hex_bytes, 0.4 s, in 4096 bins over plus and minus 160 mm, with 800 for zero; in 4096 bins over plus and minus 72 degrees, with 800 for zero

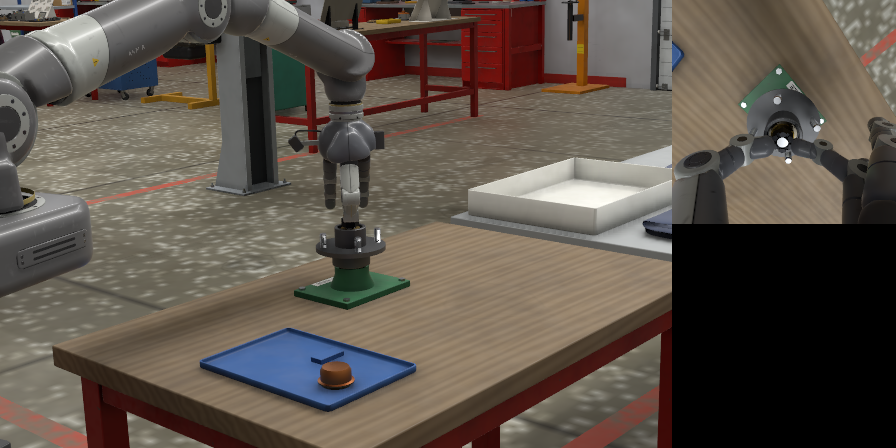R 7 461 1901, 0 100 0, -4 0 100, 19, tips 0 -24 158, 30 112 167, 0 19 160, -30 112 167. Base. Camera 599, -1 24 97, 100 4 0

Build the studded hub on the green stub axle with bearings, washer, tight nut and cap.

7E47F28028017FBD23F9780080F8018007E48128007DA7F48007E2815800800800
